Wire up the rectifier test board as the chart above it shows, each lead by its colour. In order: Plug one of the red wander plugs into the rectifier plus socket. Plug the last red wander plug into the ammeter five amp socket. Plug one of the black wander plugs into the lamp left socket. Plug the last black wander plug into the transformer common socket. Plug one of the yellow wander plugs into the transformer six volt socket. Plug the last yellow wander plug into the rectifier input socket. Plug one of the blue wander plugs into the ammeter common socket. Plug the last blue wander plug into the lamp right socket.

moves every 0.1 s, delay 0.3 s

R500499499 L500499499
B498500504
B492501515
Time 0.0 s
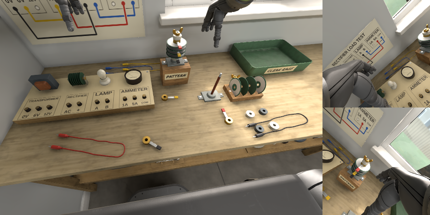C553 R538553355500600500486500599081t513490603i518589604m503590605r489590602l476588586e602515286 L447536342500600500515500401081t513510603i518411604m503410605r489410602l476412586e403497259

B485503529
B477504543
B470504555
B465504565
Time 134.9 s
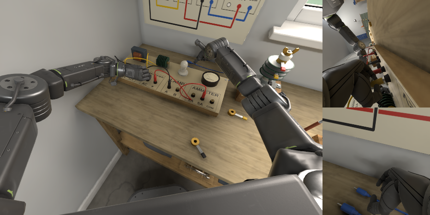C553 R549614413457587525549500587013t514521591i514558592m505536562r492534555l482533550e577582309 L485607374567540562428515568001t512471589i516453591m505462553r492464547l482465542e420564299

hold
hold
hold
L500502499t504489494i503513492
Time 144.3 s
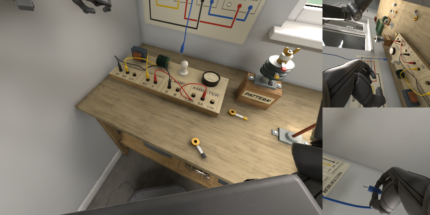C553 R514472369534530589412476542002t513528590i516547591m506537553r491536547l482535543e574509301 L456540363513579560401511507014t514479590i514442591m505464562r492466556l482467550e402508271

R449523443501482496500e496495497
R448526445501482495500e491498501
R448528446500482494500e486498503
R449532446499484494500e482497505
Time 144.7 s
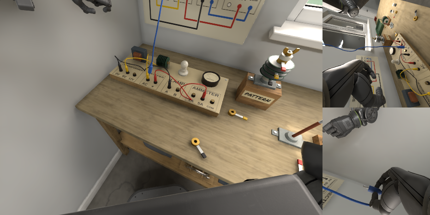C553 R497476350518527595405478524002t513528590i516547591m506537553r491536547l482535543e575504297 L456540363513579560401511507014t514479590i514442591m505464562r492466556l482467550e402508271

R451537448498486495500e480495504
R459548456497489495500e485493500
R470559466495492495500e489498501
R485569479493497495500e496503503
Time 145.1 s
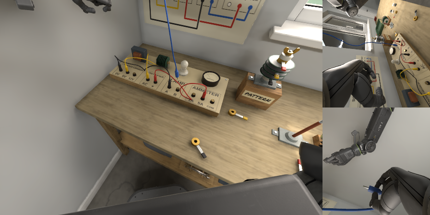C553 R479486333502526597401485506002t513528590i516547591m506537553r491536547l482535543e570502298 L456540363513579560401511507014t514479590i514442591m505464562r492466556l482467550e402508271

R498575490492500496500e501505504
R508577498490503496500e504509507
R514577502490505497500e507506504
R519577503489506497500e507511506
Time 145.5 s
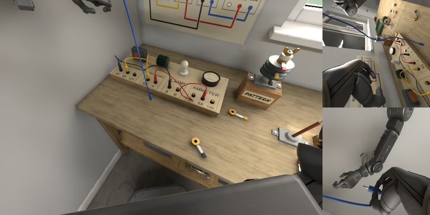C553 R471507324498531595400490501002t513528590i516547591m506537553r491536547l482535543e568502298 L456540363513579560401511507014t514479590i514442591m505464562r492466556l482467550e402508271

R522576504489506497500e507509505
R525575505489506497500e508512507
R528573506489507497500e508517511
R529573505489507497500e508525515
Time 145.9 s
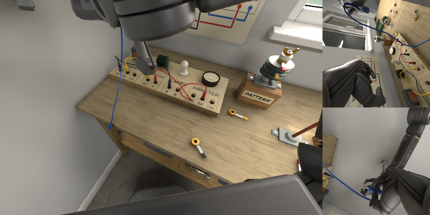C553 R476533325505542591400494508002t513528590i516547591m506537553r491536547l482535543e570505300 L456540363513579560401511507014t514479590i514442591m505464562r492466556l482467550e402508271

R529573505489507497500e505522513
R529573506491505497500e505525513
R530573507494504498500e509532515
R532572510498501499500e517545517
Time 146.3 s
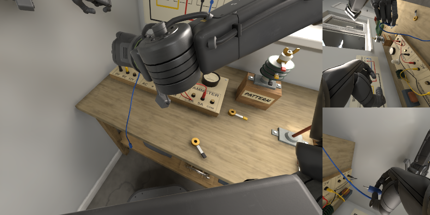C553 R486558327513552584401498516002t513528590i516547591m506537553r491536547l482535543e572511304 L456540363513579560401511507014t514479590i514442591m505464562r492466556l482467550e402508271

R534570515502499501500e528559515
R537565524506497502500e541564507
R541558533509495502500e554569493
R544545543511494502500e562564478
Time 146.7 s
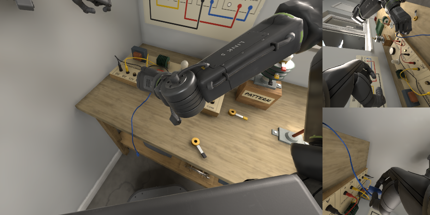C553 R496583331515555582402500518002t513528590i516547591m506537553r491536547l482535543e578524309 L456540363513579560401511507014t514479590i514442591m505464562r492466556l482467550e402508271

R546532551511494502500e559551469
R543519551509496501500
R536510546
R523504530502499500500
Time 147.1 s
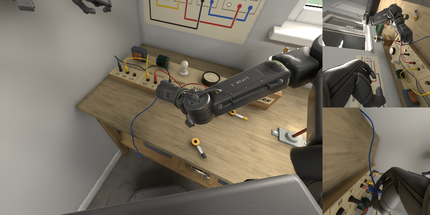C553 R509599344509547588401496512002t513528590i516547591m506537553r491536547l482535543e596545304 L456540363513579560401511507014t514479590i514442591m505464562r492466556l482467550e402508271

R511501516
hold
hold
hold
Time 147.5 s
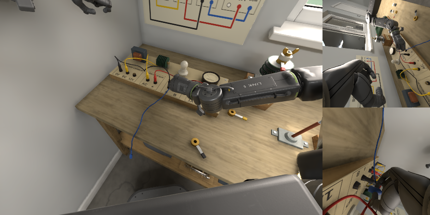C553 R518603356507543590401495510002t513528590i516547591m506537553r491536547l482535543e603550298 L456540363513579560401511507014t514479590i514442591m505464562r492466556l482467550e401508271

hold
hold
hold
R499499500
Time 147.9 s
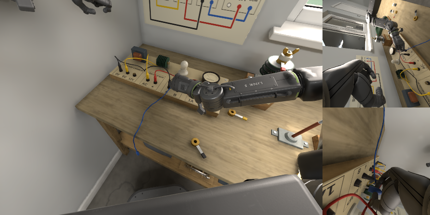C553 R518602357507543590401495510002t513528590i516547591m506537553r491536547l482535543e603550298 L456540363513579560401511507014t514479590i514442591m505464562r492466556l482467550e402508271

hold
hold
R500499499
hold
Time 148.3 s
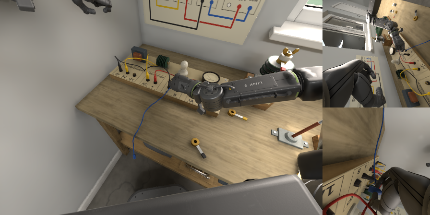C553 R518602357507543590401495510002t513528590i516547591m506537553r491536547l482535543e603550299 L456540363513579560401511507014t514479590i514442591m505464562r492466556l482467550e402508271

hold
hold
hold
hold
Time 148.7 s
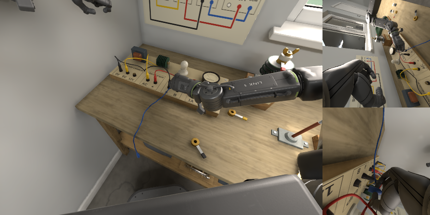C553 R518602357507543590401495510002t513528590i516547591m506537553r491536547l482535543e603550298 L456540363513579560401511507014t514479590i514442591m505464562r492466556l482467550e402508271

hold
hold
hold
hold
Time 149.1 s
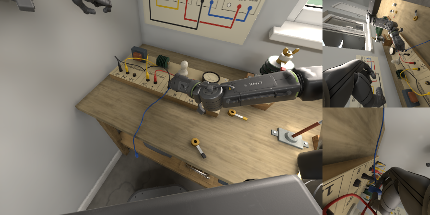C553 R518602357507543590401495510002t513528590i516547591m506537553r491536547l482535543e603550298 L456540363513579560401511507014t514479590i514442591m505464562r492466556l482467550e402508271

hold
hold
hold
hold
